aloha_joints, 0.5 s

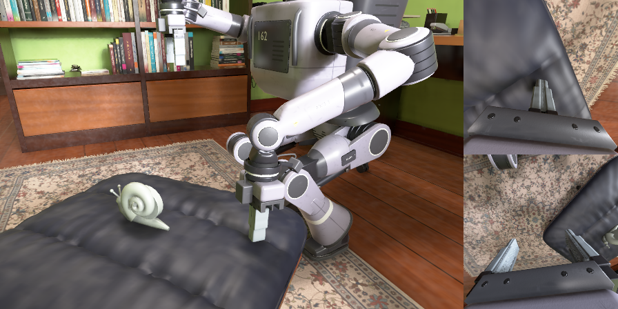R joints 106 12 -86 80 -76 100 -110, 449 -38 728, 0 0 -100, 0 100 0, 94. L joints 75 69 -101 86 82 -61 20, 436 467 429, 7 4 -100, 1 100 4, 0. Torso joints 19. Camera 701 935 806, -38 -85 -36, -91 41 0
[1.302, 1.203, -1.763, 1.496, 1.433, -1.070, 0.342, 0.00, 1.847, 0.218, -1.497, 1.401, -1.323, 1.745, -1.926, 1.00, 0.019]

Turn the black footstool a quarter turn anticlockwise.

[1.252, 1.160, -1.770, 1.765, 1.284, -1.107, 0.783, 0.05, 1.847, 0.212, -1.498, 1.391, -1.323, 1.747, -1.930, 1.00, 0.018]
